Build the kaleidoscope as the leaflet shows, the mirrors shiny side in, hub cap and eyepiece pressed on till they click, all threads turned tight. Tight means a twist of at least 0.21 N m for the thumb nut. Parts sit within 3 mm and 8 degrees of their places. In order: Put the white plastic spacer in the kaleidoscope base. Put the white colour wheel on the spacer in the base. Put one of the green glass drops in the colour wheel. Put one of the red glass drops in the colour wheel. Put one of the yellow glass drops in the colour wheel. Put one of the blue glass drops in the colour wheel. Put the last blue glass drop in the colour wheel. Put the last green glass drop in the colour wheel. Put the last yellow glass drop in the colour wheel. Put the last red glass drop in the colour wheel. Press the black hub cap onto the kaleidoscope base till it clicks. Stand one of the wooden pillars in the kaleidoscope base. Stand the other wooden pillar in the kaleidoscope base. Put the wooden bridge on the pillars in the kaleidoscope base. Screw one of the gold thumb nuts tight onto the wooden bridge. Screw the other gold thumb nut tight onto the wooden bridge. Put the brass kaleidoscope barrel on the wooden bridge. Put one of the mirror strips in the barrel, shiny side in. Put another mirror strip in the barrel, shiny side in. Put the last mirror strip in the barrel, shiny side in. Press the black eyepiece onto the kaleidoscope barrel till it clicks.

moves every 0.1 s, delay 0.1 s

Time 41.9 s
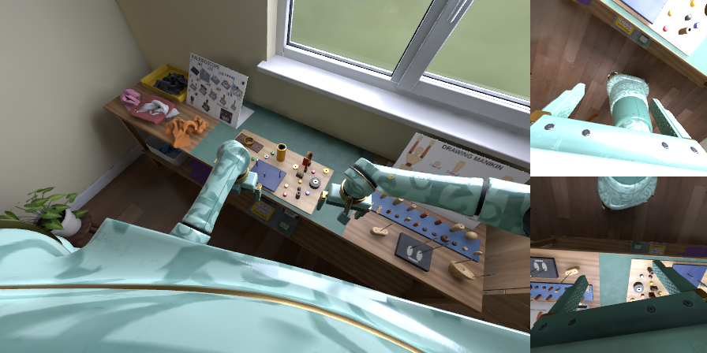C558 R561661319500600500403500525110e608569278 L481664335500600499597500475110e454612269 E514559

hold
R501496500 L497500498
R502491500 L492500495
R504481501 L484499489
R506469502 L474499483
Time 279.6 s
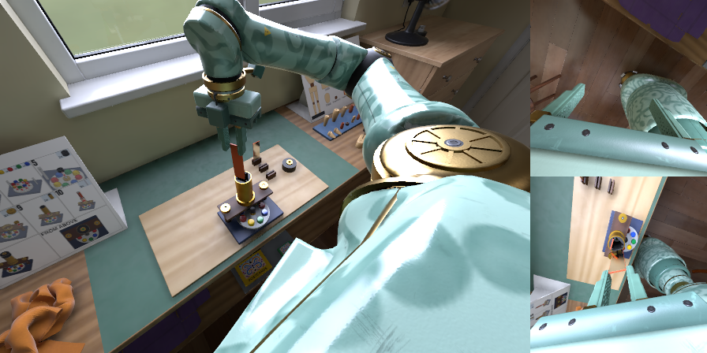C549 R485577340500600497592499462027e552545360 L426666201501600500561500579110e486609161 E448549

R501505501
R501505501
R500505500
R500505500
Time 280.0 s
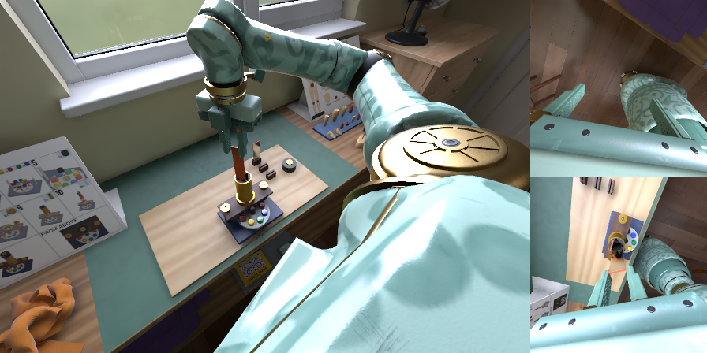C549 R486579341500600497592499462027e553546359 L426666201501600500561500579110e486609161 E448549

R500505500
R501503500
hold
hold
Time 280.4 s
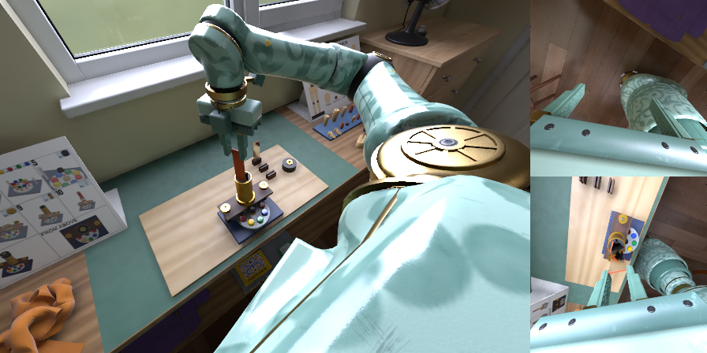C549 R486581341500600497592499462027e553547359 L426666201501600500561500579110e486609161 E448549

hold
R500504500
R500508500
R500515499
R500520499
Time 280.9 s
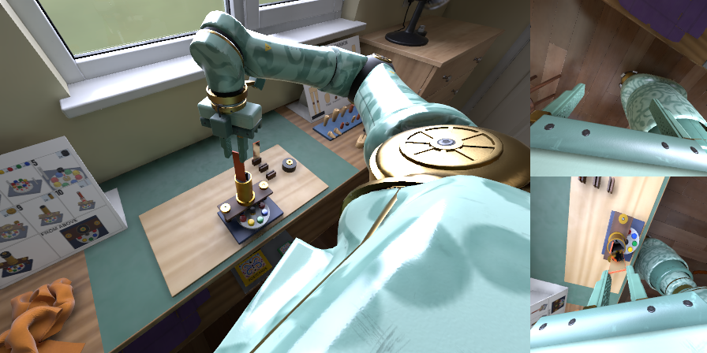C549 R486584341500600497592499462027e553547359 L426666201501600500561500579110e486609161 E448549

R500524500
R500526500
R500526500
R501525499
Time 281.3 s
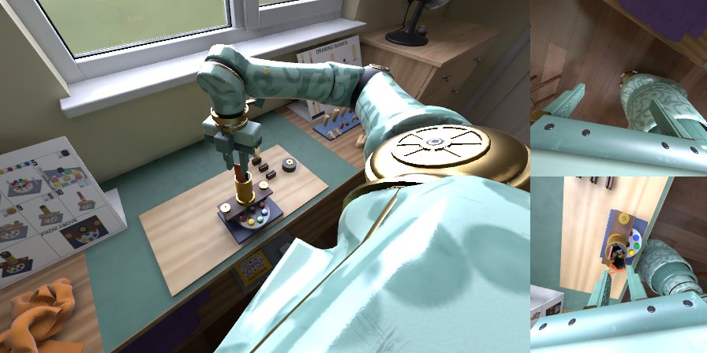C549 R486595341500600497592499462027e555552358 L426666201501600500561500579110e486609161 E448549

R501522499
R500517500
R500511500
R500507500
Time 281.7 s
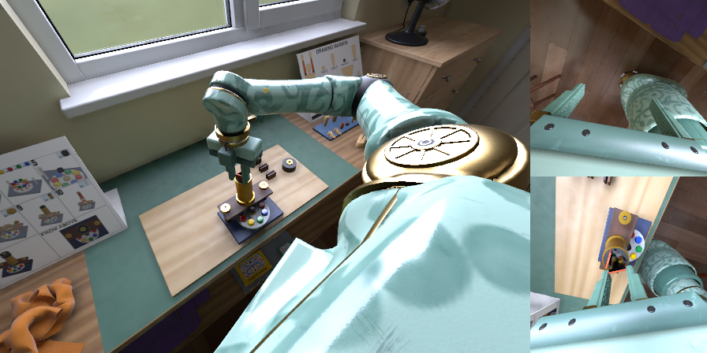C549 R486603341500600497592499462027e556555357 L426666201501600500561500579110e486609161 E448549

hold
hold
hold
R500500500500500500510
R500500500500500500507
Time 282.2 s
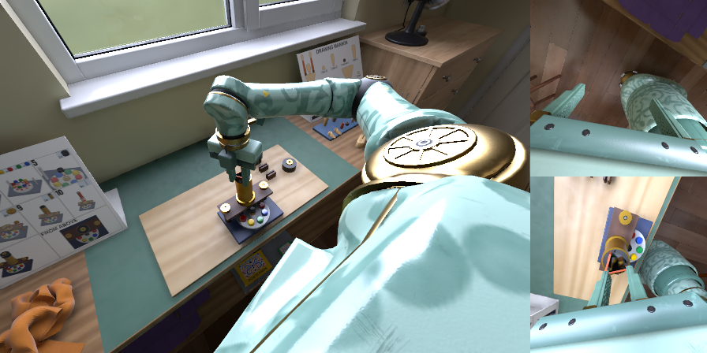C549 R486605341500600497592499462027e556556357 L426666201501600500561500579110e486609161 E448549

hold
hold
hold
hold
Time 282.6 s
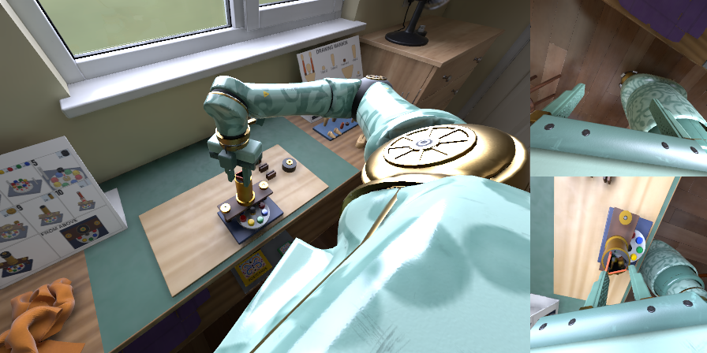C549 R486605341500600497592499462034e556556357 L426666201501600500561500579110e486609161 E448549

R500495500
R500490500
R501485501500499500500
R501482505500497500503
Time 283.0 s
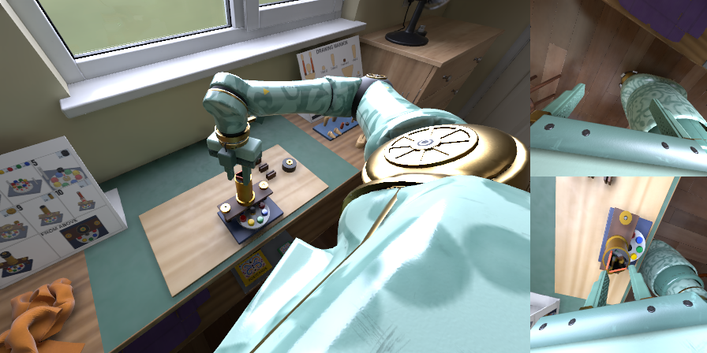C549 R486602341500600497592499462034e556555357 L426666201501600500561500579110e486609161 E448549

R502486515500492500500
R503494527501487500504
R505499538501481500500
R506500546501477500500
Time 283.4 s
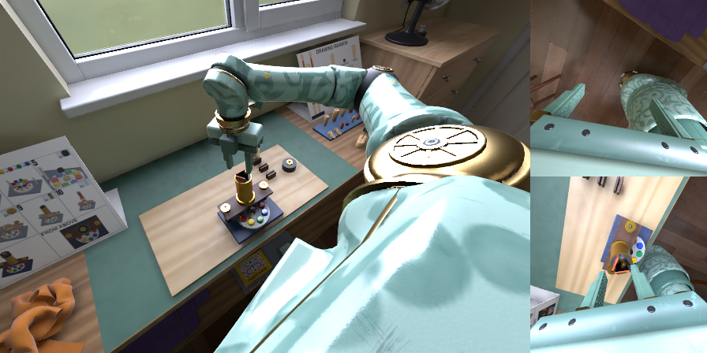C549 R487598349500600498597499476041e559551357 L426666201501600500561500579110e486609161 E448549

R507500550501475500500
R507502550501475500500
R507508551501474501500
R506517551501474501500
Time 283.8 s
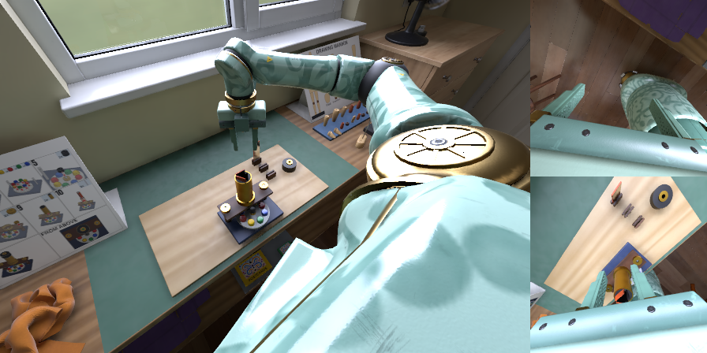C549 R489598368501600498600499508041e560548357 L426666201501600500561500579110e486609161 E448549

R506526551502475500500
R506532549502475500500
R506532543502478501500
R504528535502482501500
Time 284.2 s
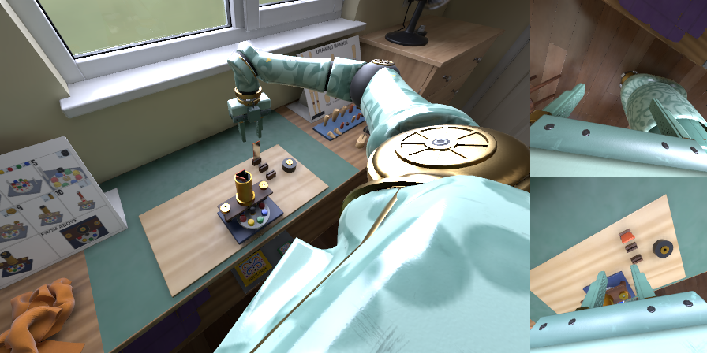C549 R492610392501600499588500548041e555551358 L426666201501600500561500579110e486609161 E448549

R503519523501489500500
R501510511501494500500
R500503504
hold
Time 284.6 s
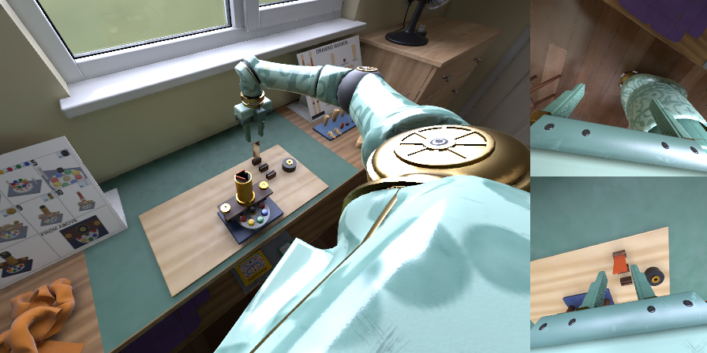C549 R493617400500600499580500560041e551553358 L426666201501600500561500579110e486609161 E448549

R500500500
hold
hold
R500502499
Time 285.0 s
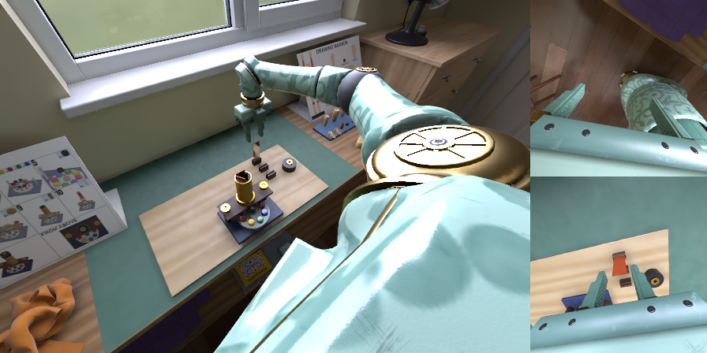C549 R493617400500600500580500561041e551553358 L426666201501600500561500579110e486609161 E448549

R500505499
R500509499
R500511500
R500510500
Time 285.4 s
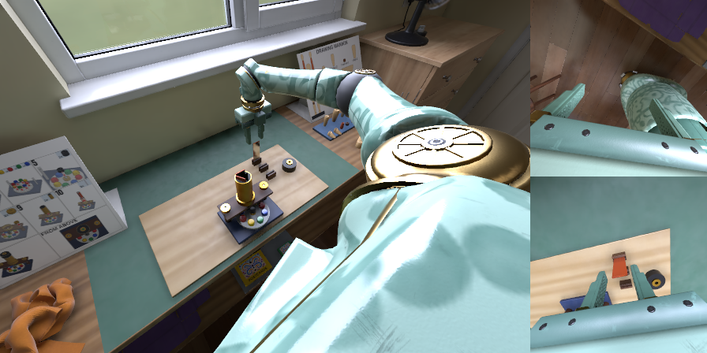C549 R493621400500600500580500561041e551555358 L426666201501600500561500579110e486609161 E448549

R500507499
hold
R500500500
hold
R500499500500500500481
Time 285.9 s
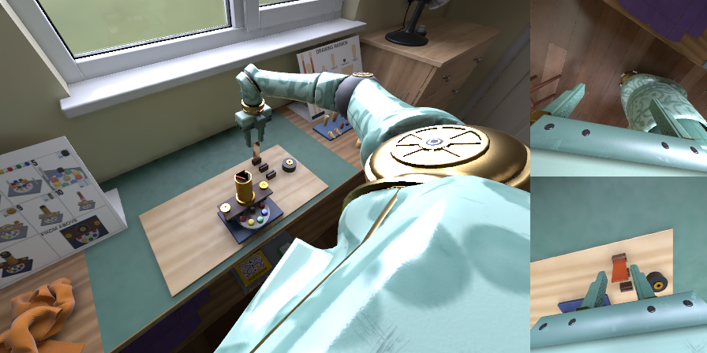C549 R493623400500600500580500561041e551555358 L426666201501600500561500579110e486609161 E448549

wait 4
R500500500500500500492
hold
hold
R500496500
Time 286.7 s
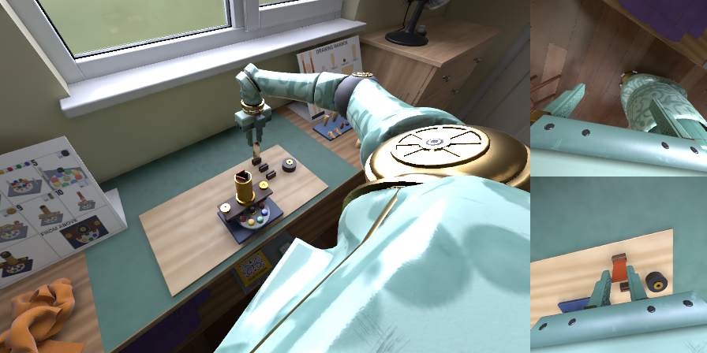C549 R493622400500600500580500561027e550555358 L426666201501600500561500579110e486609161 E448549

R500491500
R500479499
R500469498500502500500
R501462492500509500500
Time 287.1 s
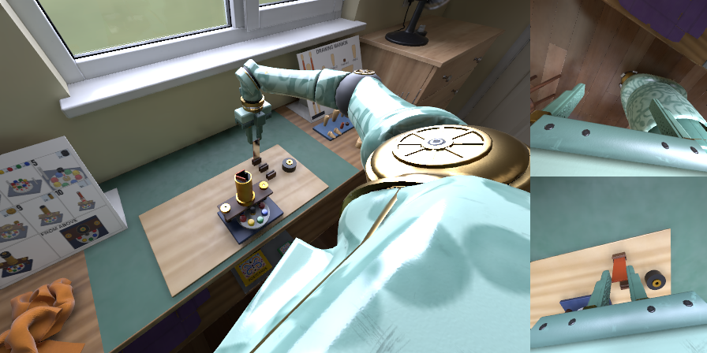C549 R493616400500600500580500560027e552552358 L426666201501600500561500579110e486609161 E448549

R501459485500516500500
R500458477499524500500
R500458472498530500500
R500458470499533500500
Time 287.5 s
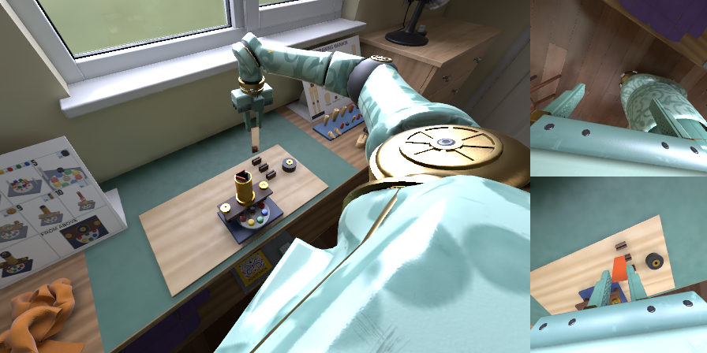C549 R493601394500600500591500541027e556547358 L426666201501600500561500579110e486609161 E448549

R500457469499533499500
R500459469498533499500
R500460470498533500500
R500467470498533500500
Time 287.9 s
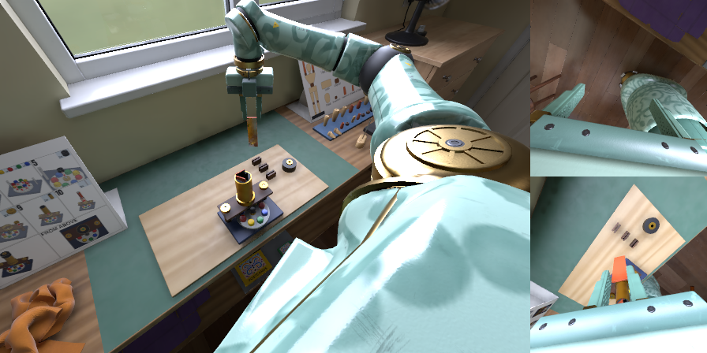C549 R493583382500600500600500494027e560543358 L426666201501600500561500579110e486609161 E448549

R500475469499533500500
R499487469499533500500
R499496470499533500500
R500500470498534500500
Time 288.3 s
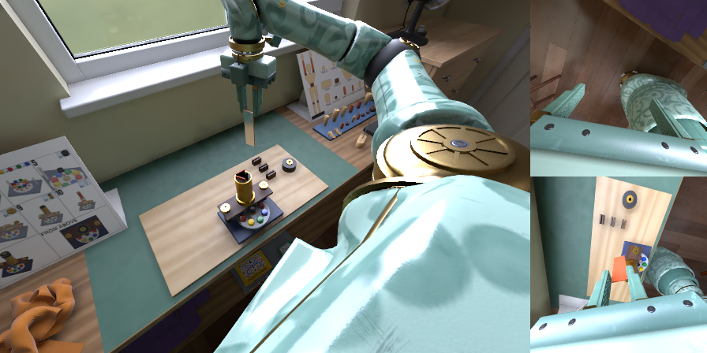C549 R493573369499600500586501448027e561541358 L426666201501600500561500579110e486609161 E448549

R500500470498534500500
R500500470499533501500
R500501470499532501500e500502499
R499504472499530500500
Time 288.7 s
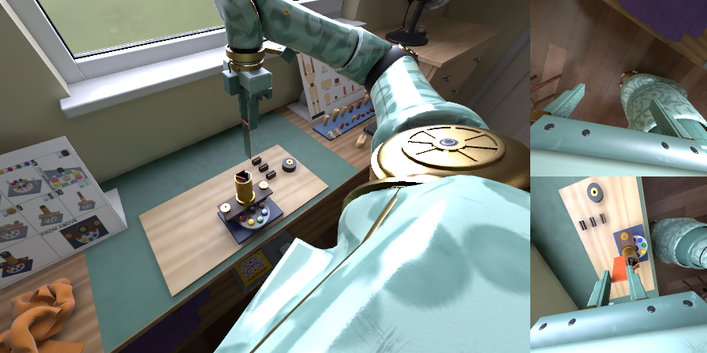C549 R493573356498600500550501414027e561543358 L426666201501600500561500579110e486609161 E448549

R499507475499527500500
R500510484499517500500
R500509492499508500500
hold
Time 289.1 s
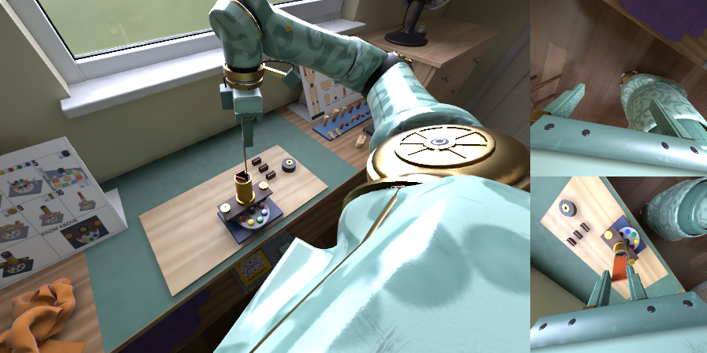C549 R492576347498600500516501401027e561546358 L426667201501600500561500579110e485609161 E448549

R500501499
hold
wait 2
R500502500
R501504500
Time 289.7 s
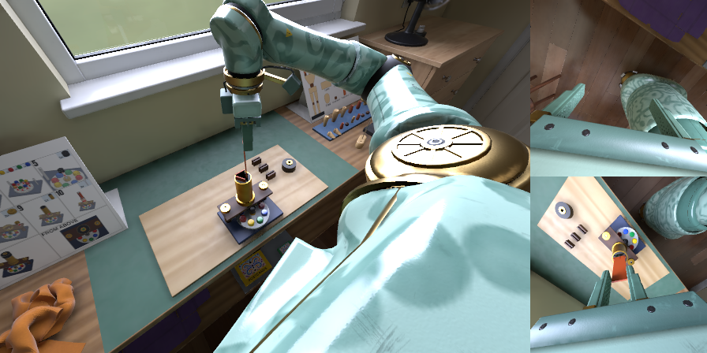C549 R492577346498600500514500401027e561547357 L426666201501600500561500579110e485609161 E448549

R501505500
R501505500
R500505500501500500500
R501505499
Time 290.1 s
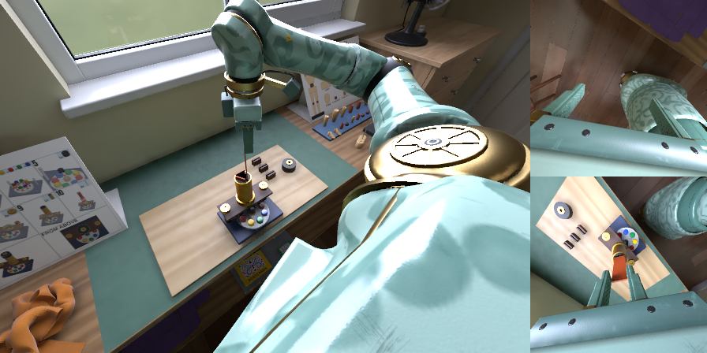C549 R493580346498600500514500401027e561548357 L426666201501600500561500579110e485609161 E448549

R501505499
R500504500
hold
hold
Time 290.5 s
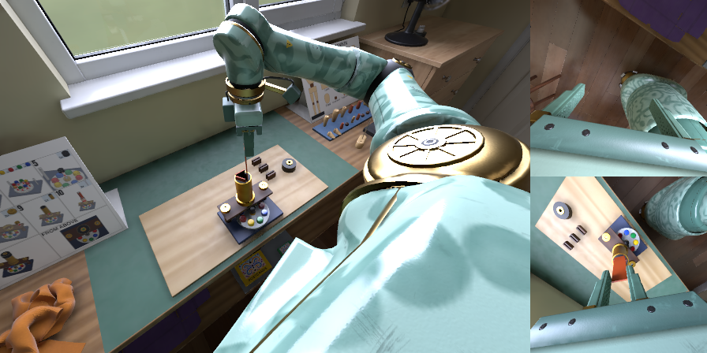C549 R493582346498600500513501401027e562549357 L426666201501600500561500579110e485609161 E448549

hold
R501503499
R501508500
R500515500
